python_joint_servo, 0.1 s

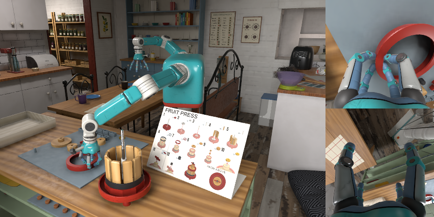R joints 103 78 -82 115 -67 90 147, 394 -280 319, 0 0 -100, 0 100 0, 126, tips 0 -73 123, 72 0 123, 0 72 123, -72 0 123. L joints 43 87 -78 62 -60 54 -11, 381 684 30, 12 -7 -99, 96 26 10, 22, tips 0 17 122, 19 0 123, 0 -19 123, -10 0 124. Torso joints 513. Base. Camera -121 1615 632, 16 -94 -31, -99 -17 0
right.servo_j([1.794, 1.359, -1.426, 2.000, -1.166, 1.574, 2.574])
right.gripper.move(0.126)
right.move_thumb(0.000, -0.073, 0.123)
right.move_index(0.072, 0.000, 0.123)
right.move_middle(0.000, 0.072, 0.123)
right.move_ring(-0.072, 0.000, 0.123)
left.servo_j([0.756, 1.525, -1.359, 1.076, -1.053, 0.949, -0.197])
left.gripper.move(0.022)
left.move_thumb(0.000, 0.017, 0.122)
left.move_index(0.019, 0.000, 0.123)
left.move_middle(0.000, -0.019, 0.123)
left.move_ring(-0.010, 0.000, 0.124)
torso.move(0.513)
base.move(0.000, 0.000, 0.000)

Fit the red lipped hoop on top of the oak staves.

right.servo_j([1.793, 1.361, -1.426, 2.002, -1.166, 1.573, 2.573])
left.servo_j([0.762, 1.548, -1.354, 1.097, -1.051, 0.957, -0.193])
left.gripper.move(0.007)
left.move_thumb(0.000, 0.013, 0.120)
left.move_index(0.007, 0.000, 0.118)
left.move_middle(0.000, -0.006, 0.118)
left.move_ring(0.004, 0.000, 0.116)
